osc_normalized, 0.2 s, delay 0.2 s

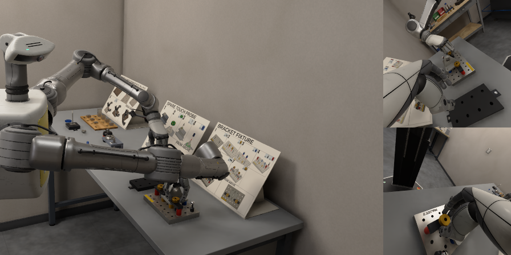R 590 93 76, -1 1 -100, -82 57 1, 31, tips 15 26 134, 26 71 134, 7 76 136, -11 47 60. L 549 367 153, 0 0 -100, -36 93 0, 36, tips 14 -25 134, 26 -76 135, 7 -77 135, -11 -43 71. Base. Camera 276 -1263 815, 24 92 -31, 97 -23 7

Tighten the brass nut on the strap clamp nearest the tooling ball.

[0.000, -0.003, 0.000, 0.000, 0.000, 0.000, 0.45, -0.001, 0.008, 0.004, 0.001, 0.013, 0.004, 0.000, -0.012, 0.000, 0.000, -0.008, 0.032, 0.000, 0.000, 0.000, 0.000, 0.000, 0.000, 0.32, 0.000, 0.000, 0.000, 0.000, 0.000, 0.000, 0.000, 0.000, 0.000, 0.000, 0.000, 0.000, 0.000, 0.000, 0.000]
